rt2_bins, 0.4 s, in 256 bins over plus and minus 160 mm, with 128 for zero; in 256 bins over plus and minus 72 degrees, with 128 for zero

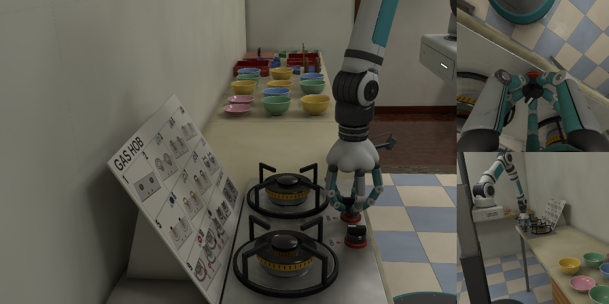R 383 328 46, -1 0 -100, 40 92 0, 30, tips 0 -24 145, 22 -8 145, 14 18 145, -13 18 145, -22 -8 145. Base. Camera 505 1265 521, 13 -93 -35, -99 -13 -4

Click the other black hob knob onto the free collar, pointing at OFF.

0 127 128 122 128 128 128 230 128 128 128 128 128 128 128 128 128 128 128 128 128 128 128 128 128 128
